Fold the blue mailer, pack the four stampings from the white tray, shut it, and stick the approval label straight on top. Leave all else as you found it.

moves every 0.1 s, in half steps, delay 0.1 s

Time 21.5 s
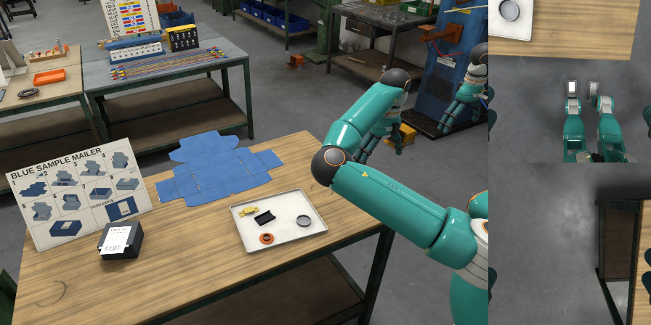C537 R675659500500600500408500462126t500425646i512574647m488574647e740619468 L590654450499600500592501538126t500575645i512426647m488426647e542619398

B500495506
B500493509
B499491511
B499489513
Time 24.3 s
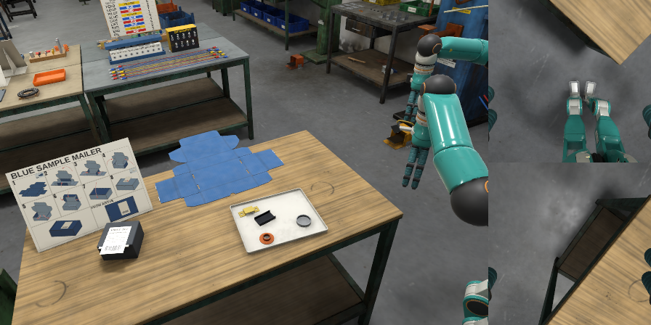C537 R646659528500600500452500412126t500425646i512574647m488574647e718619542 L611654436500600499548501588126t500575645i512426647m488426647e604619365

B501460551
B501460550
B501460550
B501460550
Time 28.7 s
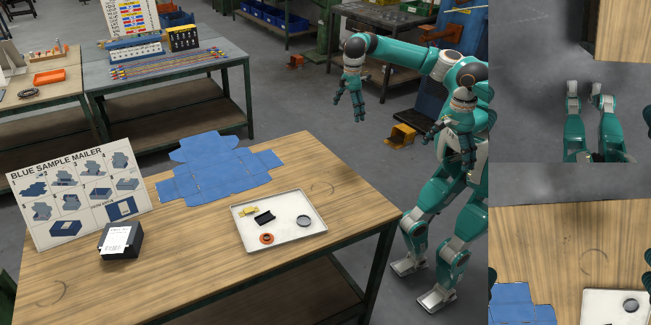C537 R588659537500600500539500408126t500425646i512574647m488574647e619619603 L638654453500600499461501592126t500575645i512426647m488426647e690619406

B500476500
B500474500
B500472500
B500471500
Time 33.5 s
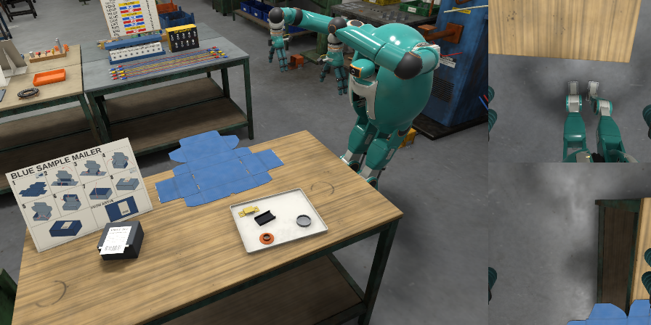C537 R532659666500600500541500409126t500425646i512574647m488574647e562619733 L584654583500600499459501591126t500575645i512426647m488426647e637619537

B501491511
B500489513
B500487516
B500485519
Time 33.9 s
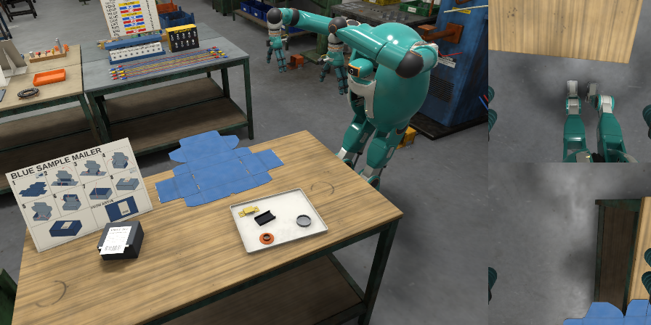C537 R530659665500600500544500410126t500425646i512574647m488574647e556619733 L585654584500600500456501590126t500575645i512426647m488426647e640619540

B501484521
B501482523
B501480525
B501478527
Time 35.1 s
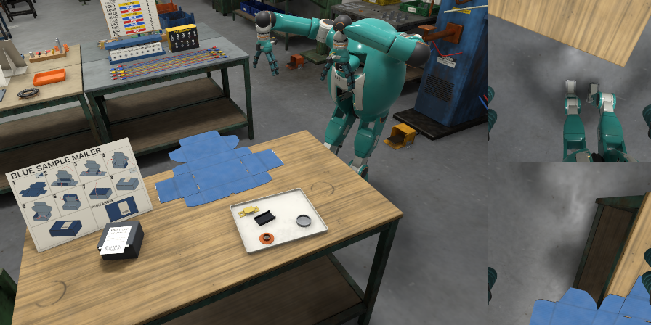C537 R516659654500600500567500426126t500425646i512574647m488574647e525619727 L591654591500600500433501574126t500575645i512426647m488426647e655619561

B502466543
B502465544
B502464546
B503464547
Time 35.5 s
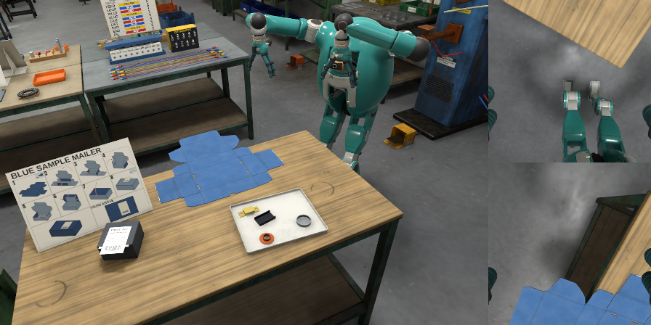C537 R510659647500600500576500435126t500425646i512574647m488574647e510619721 L593654595500600500424501565126t500575645i512426647m488426647e661619574

B503463548
B502462548
B502461549
B503461550
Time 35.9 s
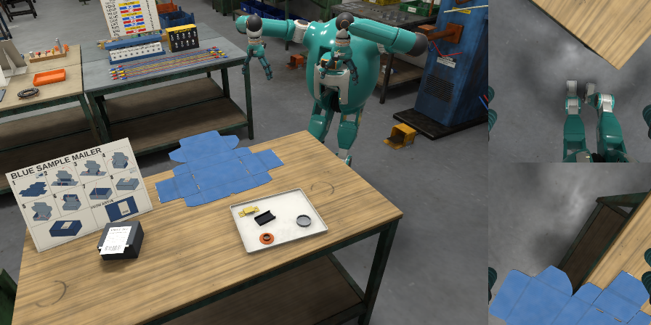C537 R505659637500600500586500449126t500425646i512574647m488574647e490619709 L595654600501600500414501551126t500575645i512426647m488426647e665619593

B503461550
B503460550
B503460551
B503461551
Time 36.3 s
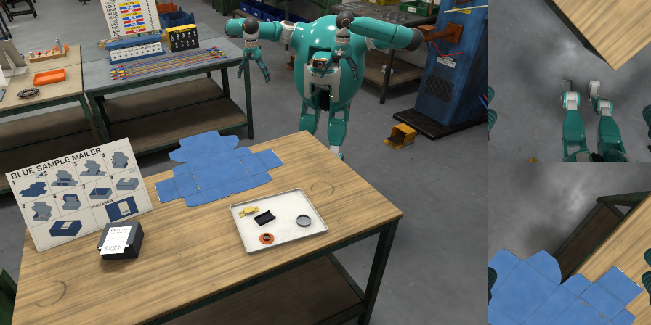C537 R501659629500600500592500461126t500425646i512574647m488574647e479619699 L596654604501600500408501539126t500575645i512426647m488426647e667619605

B502461551
B502460550
B503460550
B503461550
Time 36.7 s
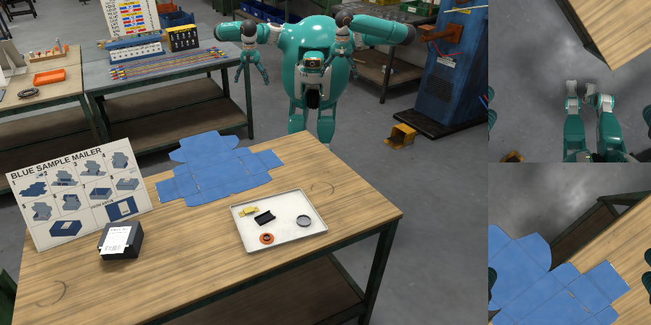C537 R499659619500600500597500476126t500425646i512574647m488574647e466619685 L597654609501600500403501524126t500575645i512426647m488426647e666619621

B503462549
B502463548
B502463547
B502463547
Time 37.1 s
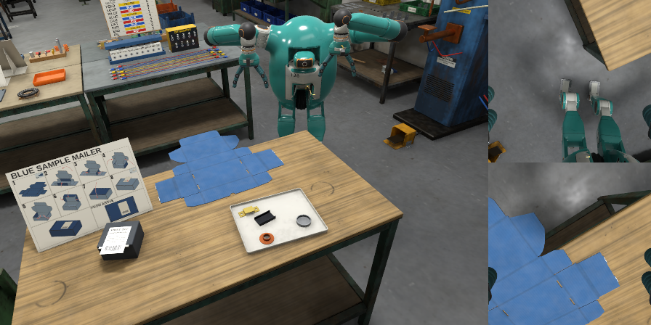C537 R498659609500600500600500491126t500425646i512574647m488574647e455619669 L596654614501600500400501509126t500575645i512426647m488426647e663619636

B503464546
B503465544
B502466542
B502468542
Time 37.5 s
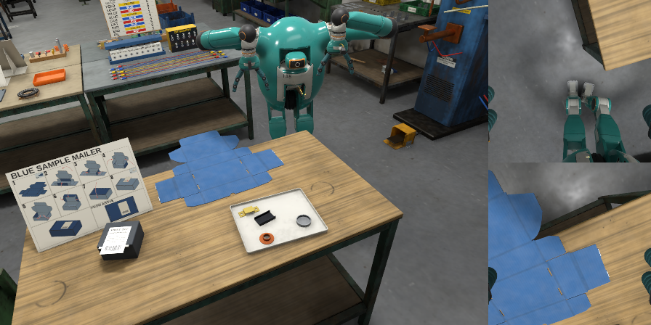C537 R499659598500600500600500507126t500425646i512574647m488574647e446619649 L595654619501600500400501493126t500575645i512426647m488426647e657619653

B502469540
B501470538
B501471537
B502473535
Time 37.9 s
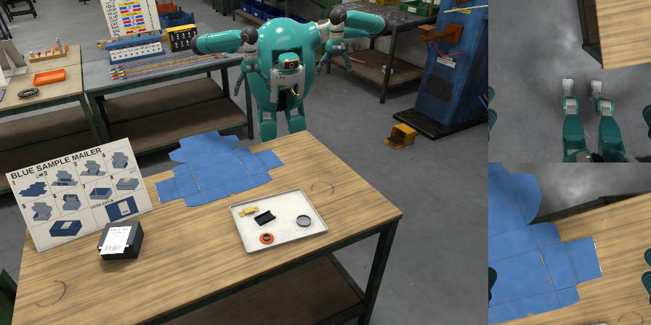C537 R500659592500600500598500518126t500425646i512574647m488574647e443619638 L594654622501600500402501482126t500575645i512426647m488426647e652619662

B502474533
B501475531
B501477529
B501479527
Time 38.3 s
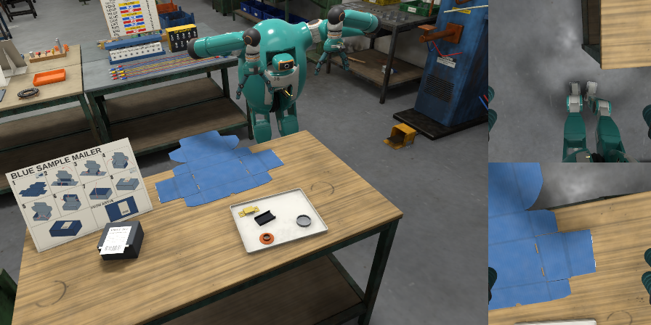C537 R502659585500600500596500528126t500425646i512574647m488574647e441619625 L592654625501600500404501472126t500575645i512426647m488426647e646619670

B501481525
B501483523
B500484520
B500486518
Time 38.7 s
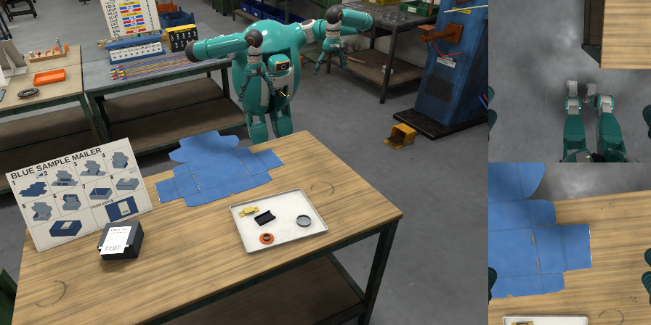C537 R505659580500600500594500535126t500425646i512574647m488574647e440619614 L591654627501600500406501465126t500575645i512426647m488426647e640619678

B500488515
B501490513
B501491511
B500493508
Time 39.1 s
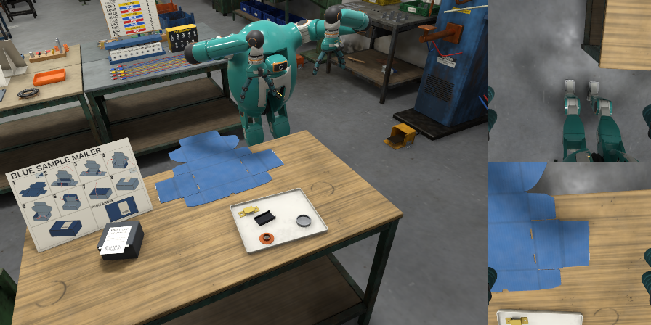C537 R506659578500600500592500539126t500425646i512574647m488574647e440619610 L590654629501600500408501461126t500575645i512426647m488426647e638619680

B500496505
B500498503
B500499501
B501496500
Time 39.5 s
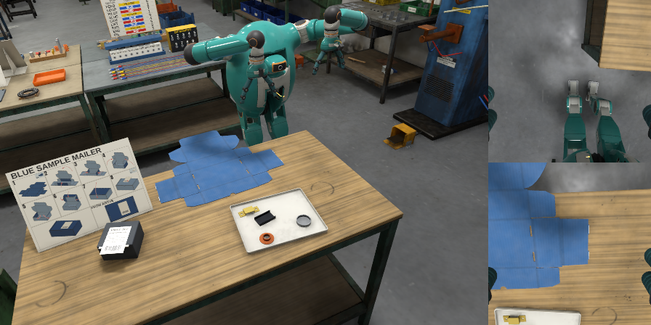C537 R506659577500600500592500540126t500425646i512574647m488574647e440619607 L590654629501600500408501460126t500575645i512426647m488426647e637619682

B503492500
B504487500
B505483500
B507479501
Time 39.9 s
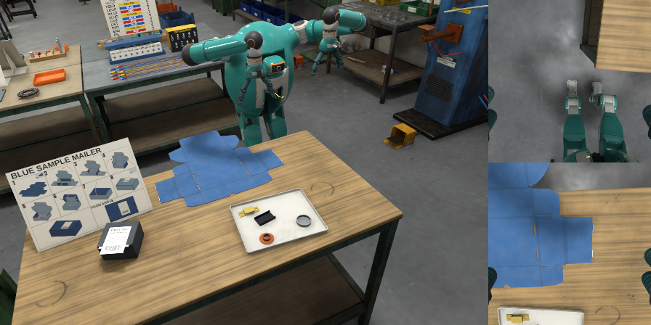C537 R503659574500600500592500540126t500425646i512574647m488574647e437619605 L587654626500600500408501460126t500575645i512426647m488426647e634619680

B508476501
B509473501
B510470500
B510467500
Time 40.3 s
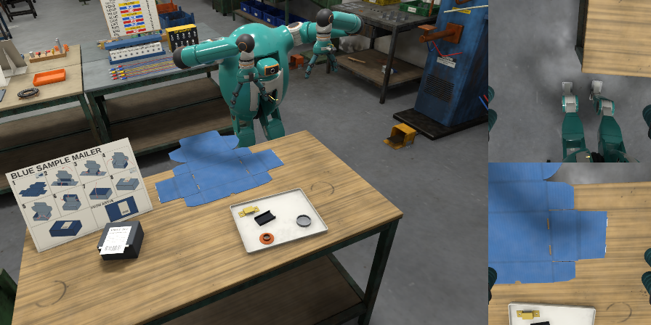C537 R495659567500600500591500540126t500425646i512574647m488574647e429619597 L578654618500600500409501459126t500575645i512426647m488426647e626619673

B511465501
B512464501
B512464501
B512463501
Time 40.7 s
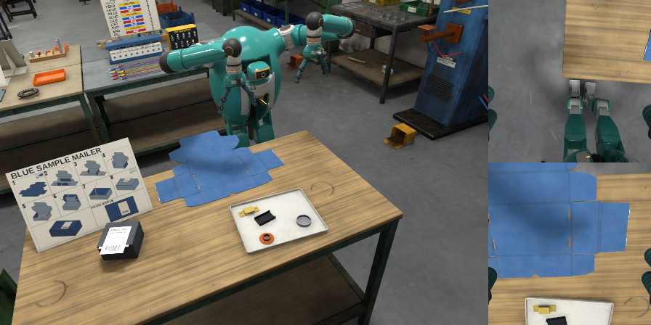C537 R481659554500600500591500541126t500425646i512574647m488574647e414619584 L564654606501600500409501459126t500575645i512426647m488426647e611619659

B511463501
B511465501
B511466500
B511468500
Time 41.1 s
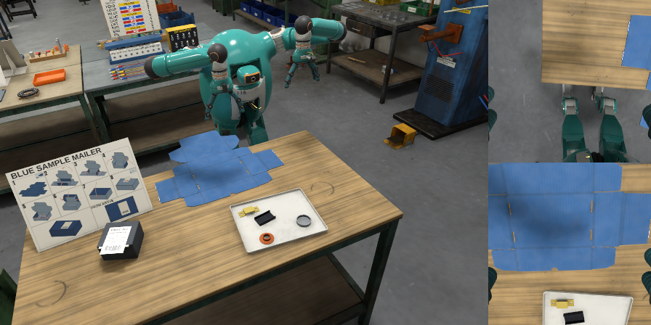C537 R470659544500600500591500541126t500425646i512574647m488574647e405619575 L553654597501600500409501459126t500575645i512426647m488426647e601619651

B510470501
B509473501
B507476500
B506480500
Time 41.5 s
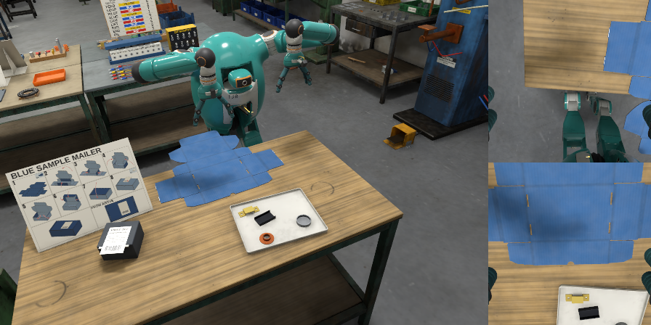C537 R460659535500600500591500541126t500425646i512574647m488574647e395619565 L543654587501600501409501459126t500575645i512426647m488426647e591619642

B505484501
B504488501
B503492500
B501496500
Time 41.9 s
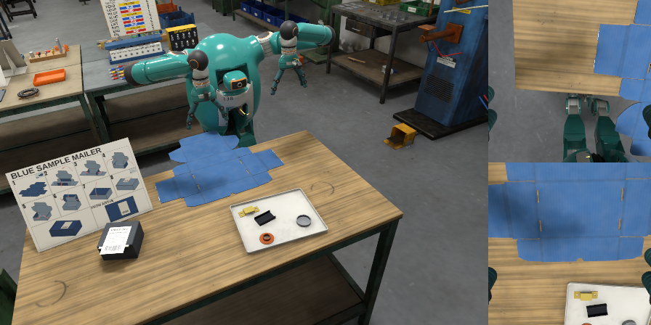C537 R455659530500600500591500541126t500425646i512574647m488574647e389619560 L538654583501600500409501459126t500575645i512426647m488426647e585619637

hold
hold
hold
hold
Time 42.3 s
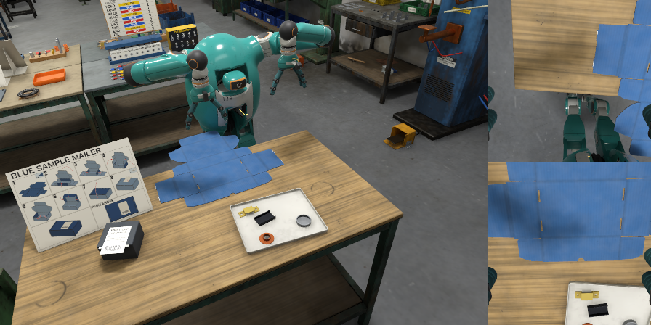C537 R455659530500600500591500541126t500425646i512574647m488574647e388619560 L538654583501600500409501459126t500575645i512426647m488426647e584619636

hold
hold
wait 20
R501502502
R504504505502498499500
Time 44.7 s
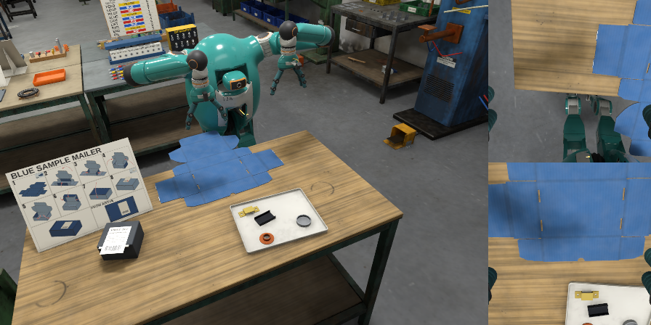C537 R455659530500600500591500541126t500425646i512574647m488574647e388619560 L538654583501600500409501459126t500575645i512426647m488426647e584619636

R507508508505496496500
R509514514510494494500e498502501
R512520521514492492500e496500501
R519522527515490490500e497504499
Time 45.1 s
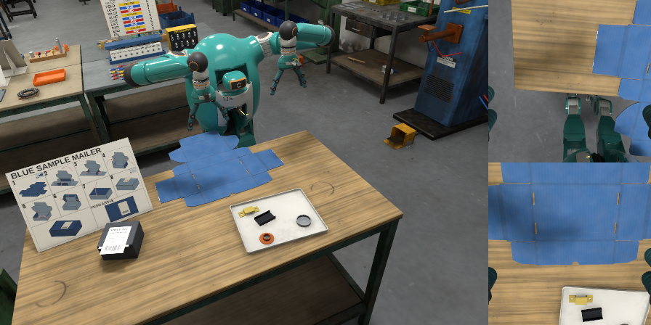C537 R456661532503600504590496544126t500425646i512574647m488574647e388619559 L538654583501600500409501459126t500575645i512426647m488426647e584619636

R524526534519488488500e497508499
R525528538522486485500e496506500
R527528543524488480500e494506500
R529530549528490478500e494512500
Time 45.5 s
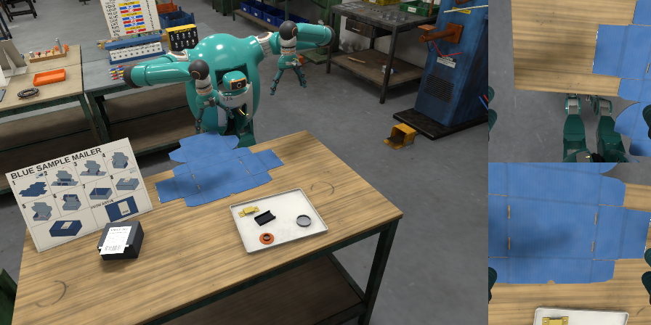C537 R461666540511598518585481550126t500425646i512574647m488574647e387620559 L538654583501600500409501459126t500575645i512426647m488426647e584619636

R533524554529490476500e494510500
R536522555532492473500e494510500
R536522555536498471500e491514499
R539512551535502469500e490512502
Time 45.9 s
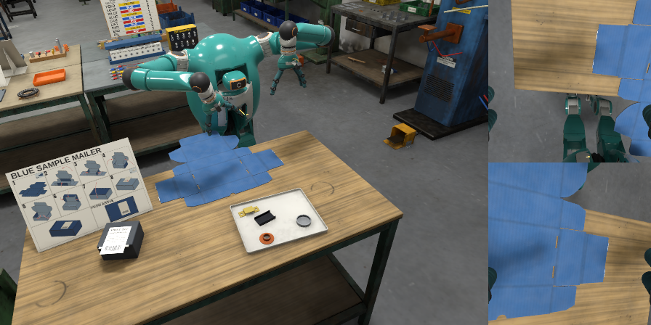C537 R470672554528585544574452547126t500425646i512574647m488574647e385623559 L538654583501600501409501459126t500575645i512426647m488426647e584619636

R541510546535506467500e492514501
R543506539537512467500e490514502
R541506529537520469500e490516502
R540506515535528469500e488514502
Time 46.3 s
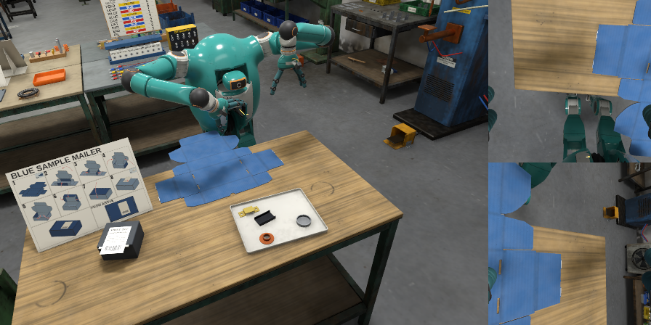C537 R479674563547565560563428529126t500425646i512574647m488574647e384625559 L538654583501600500409501459126t500575645i512426647m488426647e584619636

R539508500532534473500e486514503
R537516484532540477500e488518502
R535520467527546481500e486516503
R535516446514552480500e484516504
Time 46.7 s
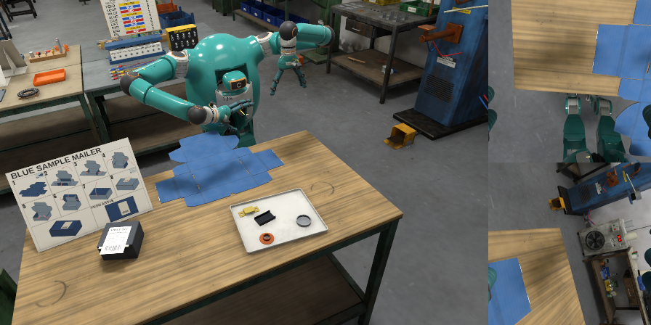C537 R488675564572537558549413494126t500425646i512574647m488574647e382629560 L538654583501600500409501459126t500575645i512426647m488426647e584619636

R540500425492554473500e482516505
R540478410468554474500e483512506
R531472402459552482500e483512506
R515476404459550492500e483514506
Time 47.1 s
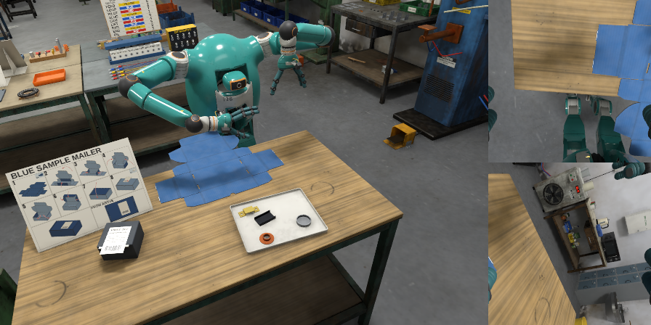C537 R497675547594523524527405483126t500425646i512574647m488574647e379632561 L538654583501600500409501459126t500575645i512426647m488426647e584619636

R500490410461548504500e483514506
R486500418463544514500e484512508
R473514429467538526500
R461526442472532534500e484512508
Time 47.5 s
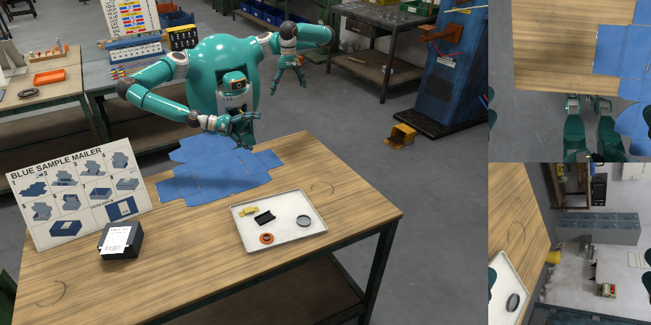C537 R498673526595526482527404503126t500425646i512574647m488574647e376634562 L538654583501600500409501459126t500575645i512426647m488426647e584619636

R450538453479526540500e483514506
R442546466486520546500e486510508
R434554478491514550500e488508507
R431554492497506553500e488504507
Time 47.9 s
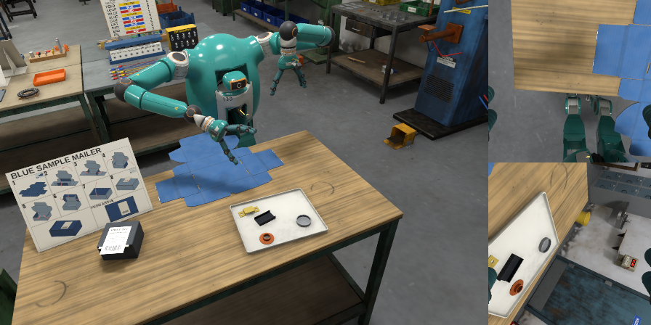C537 R486682515578548459556418510126t500425646i512574647m488574647e372637564 L538654583501600501409501459126t500575645i512426647m488426647e584619636

R428560508503500552500e490506506
R430548518504494550500e488502507
R432542528508490548500e490502506
R433542537513486546500e493504505
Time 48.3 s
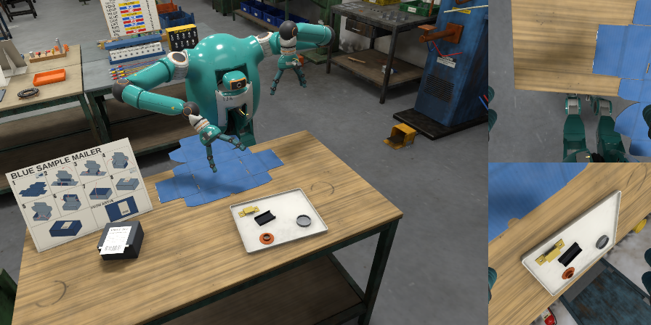C537 R470694516554573459583445510126t500425646i512574647m488574647e369637566 L538654583501600500409501459126t500575645i512426647m488426647e584619636

R437530541514482542500e493502505
R440526544517478539500e493502505
R444522545517478534500e495504504
R450512543516480530500e495500504
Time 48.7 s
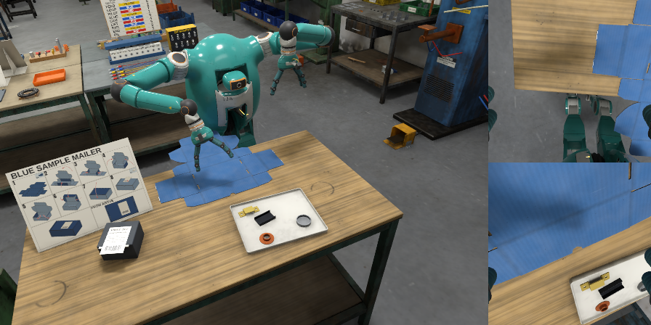C537 R455703526531591474595473518126t500425646i512574647m488574647e367638567 L538654583501600501409501459126t500575645i512426647m488426647e584619636

R452514542517480528500e496502501
R454512537517482523500e494502502
R456510532517486521500e495500504
R461506526513488518500e497498503
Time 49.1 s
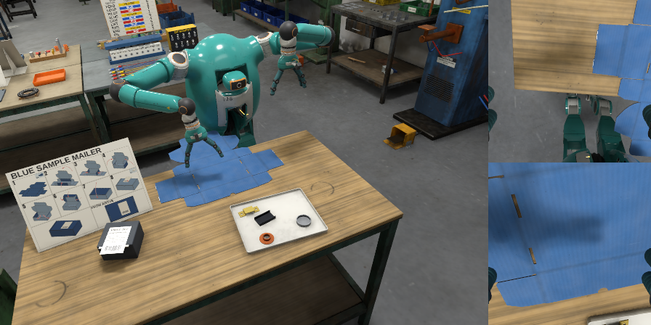C537 R443706535514598489595490531126t500425646i512574647m488574647e365638568 L538654583501600501409501459126t500575645i512426647m488426647e584619636

R466506522512490515500e497500503
R472508517511494511500
R482500509507496508500
R490500506
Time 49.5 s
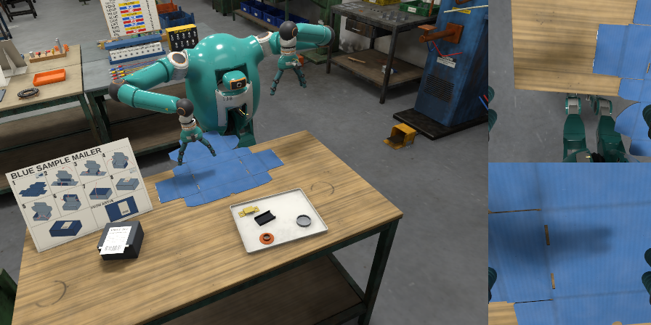C537 R435707540504600499593497537126t500425646i512574647m488574647e364638569 L538654583501600500409501459126t500575645i512426647m488426647e584619636

hold
hold
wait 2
L494504500501500504500
L485510499503498507500
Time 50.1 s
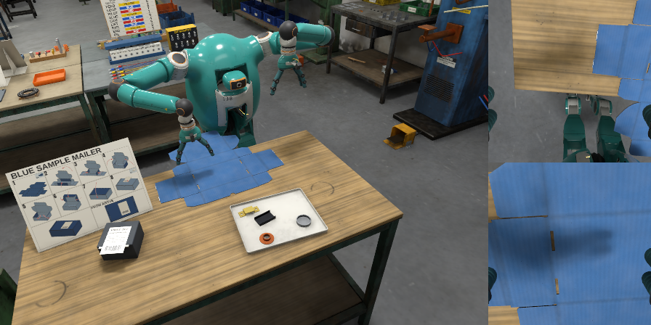C537 R434707541502600501592498538126t500425646i512574647m488574647e364638569 L538654583501600500409501459126t500575645i512426647m488426647e584619636

L477516496504496511500e498504494
L469520497506494517500e498504494
L458524497510492522500e497508493
L449528496512490525500e496512489
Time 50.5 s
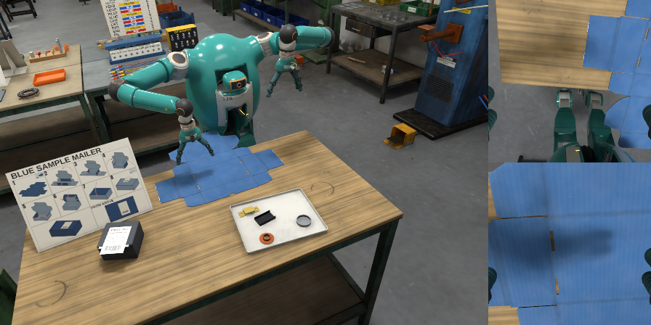C537 R434707541502600501592498538126t500425646i512574647m488574647e364638569 L531658583490599505411493455126t500575645i512426647m488426647e583621634

L440530495513486529500e496514489
L432530496517482534500e495518487
L427526494521478537500e493520488
L423526489524472540500e492522486
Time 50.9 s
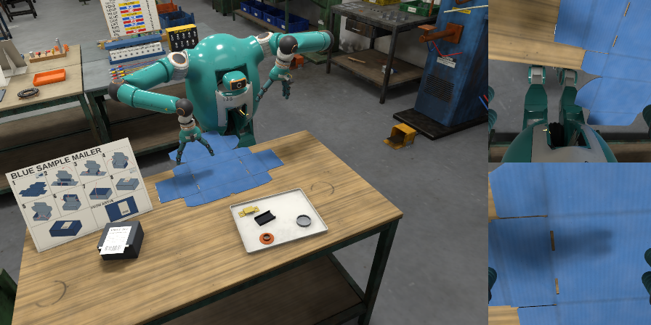C537 R434707541502600500592498538126t500425646i512574647m488574647e364638569 L519663582469594513418481446126t500575645i512426647m488426647e582623632

L419522484527466543500e492522486
L419522478532460544500e492526484
L421518468534454543500e490528485
L425518456538448543500e488530485
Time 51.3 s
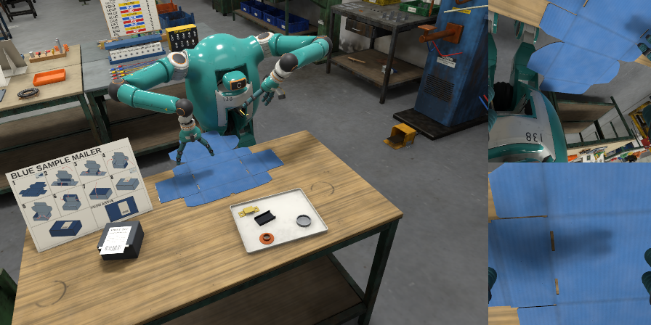C537 R434707541502600501592498538126t500425646i512574647m488574647e364638569 L500668579438576519443473422126t500575645i512426647m488426647e580628628

L424504448539448547500e487532483
R500502500 L416478444535452553500e487536482
L418456437530452557500e485538484
L430450428532450556500e484540485
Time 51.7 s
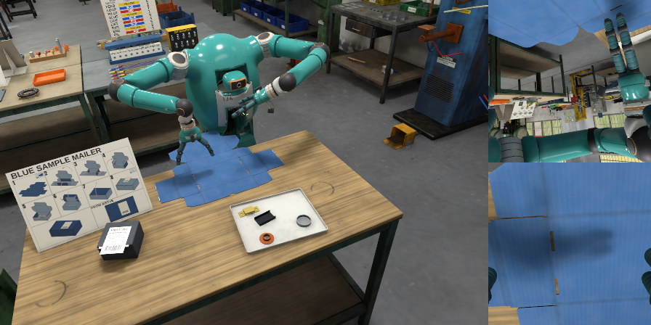C537 R434707541502600501592498538126t500425646i512574647m488574647e364638569 L481667568411545508484486402126t500575645i512426647m488426647e577635624

L446458420540446553500e482542486
L463478414547444550500e482546486
L478496410551442545500e480546488
L491526409560442539500e479550489
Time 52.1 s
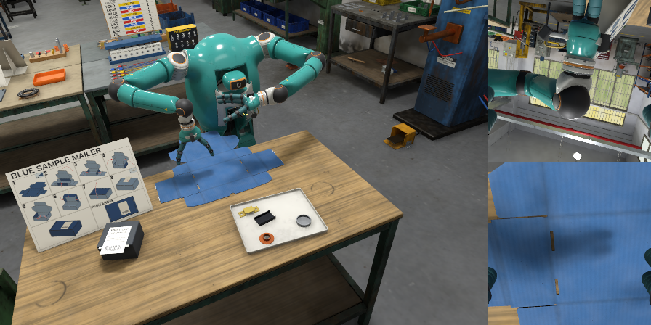C537 R434707541502600501592498538126t500425646i512574647m488574647e364638569 L468658547404506472528524407126t500575645i512426647m488426647e571646620

L500552416567444534500e477548490
L506580431572448526500
L507604452576452520500
L503624475581456516500e474552495
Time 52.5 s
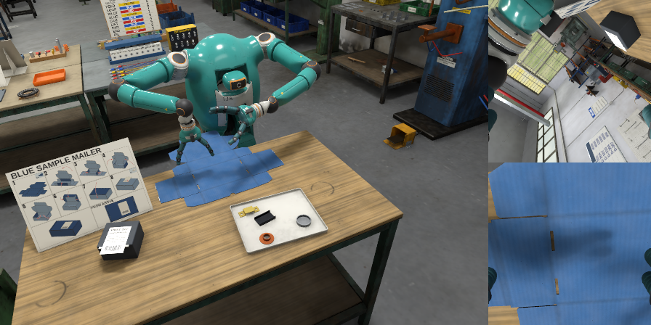C537 R434707541502600501592498538126t500425646i512574647m488574647e364638569 L468669531419508442547567443126t500575645i512426647m488426647e567653618

L492636497570464499500e467550491
L476634505542478469500e449544483
L477610500522490451500e440528478
L496568500526490456500e452500476
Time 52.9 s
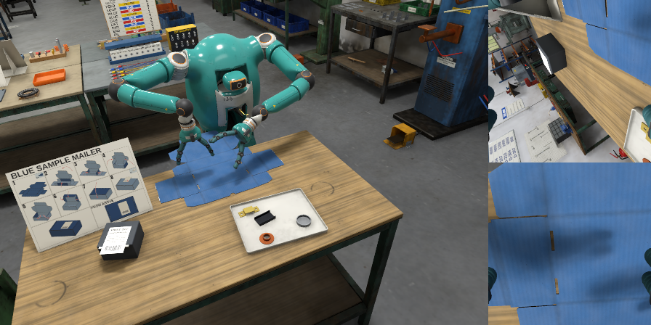C537 R434707541502600500592498538126t500425646i512574647m488574647e364638569 L467698528437540433559581494126t500575645i512426647m488426647e559663616

L516536507535484467500e468478478
L522522517539484472500e475470480
L519514527539488474500e473470480
L515510535538492475500e474474482
